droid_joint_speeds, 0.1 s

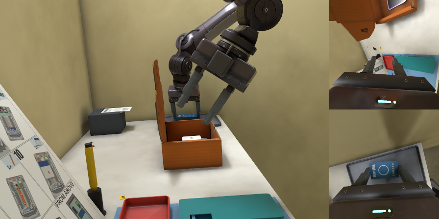R joints 3 46 -17 59 -43 -49 150, 358 -556 21, -6 -33 -94, -98 19 0, 79. L joints 70 18 -123 110 -54 -67 65, 371 49 160, 59 -1 -81, -76 35 -55, 48. Torso joints 943. Base. Camera 417 639 278, 2 -98 -19, -100 0 -8

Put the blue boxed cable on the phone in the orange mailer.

[-0.06, 0.04, 0.09, 0.13, -0.11, -0.05, 0.08, 0.31, 0.00, 0.00, 0.00, 0.00, 0.00, 0.00, 0.00, 0.56, 0.000, 0.000, 0.000, 0.00]
